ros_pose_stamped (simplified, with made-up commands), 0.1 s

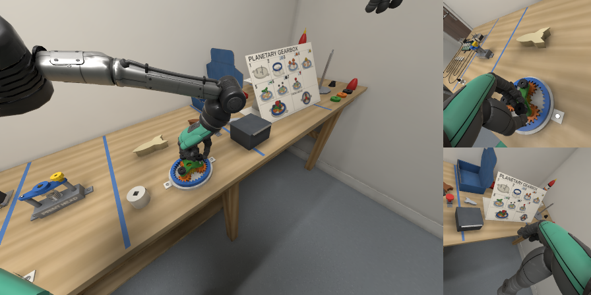R 520 -141 388, 0 1 -100, 99 16 1, 96, tips 15 -12 123, 21 106 124, 4 106 125, -13 107 122, -28 104 102. L 497 194 71, 2 0 -100, 20 -98 0, 17, tips 15 -29 124, 24 -62 126, 6 -61 125, -10 -43 56, -22 -42 51. Base. Camera 205 24 385, 72 23 -66, 25 -97 -7
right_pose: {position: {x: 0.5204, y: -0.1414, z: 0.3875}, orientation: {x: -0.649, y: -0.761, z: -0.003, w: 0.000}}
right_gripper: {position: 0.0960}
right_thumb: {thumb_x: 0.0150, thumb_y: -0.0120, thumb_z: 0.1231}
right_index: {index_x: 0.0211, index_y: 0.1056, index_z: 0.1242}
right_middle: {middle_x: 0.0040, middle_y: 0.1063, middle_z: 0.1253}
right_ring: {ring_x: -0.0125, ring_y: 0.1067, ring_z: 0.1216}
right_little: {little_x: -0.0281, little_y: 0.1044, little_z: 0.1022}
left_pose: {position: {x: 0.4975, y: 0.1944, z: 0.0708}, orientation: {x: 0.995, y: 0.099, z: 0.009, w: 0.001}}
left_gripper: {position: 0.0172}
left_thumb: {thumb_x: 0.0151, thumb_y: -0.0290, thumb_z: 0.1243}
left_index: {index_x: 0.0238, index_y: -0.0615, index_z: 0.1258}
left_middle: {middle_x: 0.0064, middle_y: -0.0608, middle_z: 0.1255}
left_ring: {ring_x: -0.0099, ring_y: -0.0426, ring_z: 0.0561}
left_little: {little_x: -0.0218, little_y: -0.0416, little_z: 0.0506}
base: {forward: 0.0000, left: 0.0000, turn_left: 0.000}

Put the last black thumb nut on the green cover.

right_pose: {position: {x: 0.5205, y: -0.1414, z: 0.3875}, orientation: {x: -0.649, y: -0.761, z: -0.003, w: 0.000}}
left_pose: {position: {x: 0.4977, y: 0.1945, z: 0.0684}, orientation: {x: 0.995, y: 0.099, z: 0.008, w: 0.001}}
left_gripper: {position: 0.0024}
left_thumb: {thumb_x: 0.0158, thumb_y: -0.0405, thumb_z: 0.1211}
left_index: {index_x: 0.0227, index_y: -0.0553, index_z: 0.1234}
left_middle: {middle_x: 0.0061, middle_y: -0.0550, middle_z: 0.1232}
left_ring: {ring_x: -0.0100, ring_y: -0.0428, ring_z: 0.0560}
left_little: {little_x: -0.0215, little_y: -0.0416, little_z: 0.0506}
base: {forward: -0.0001, left: 0.0000, turn_left: 0.000}
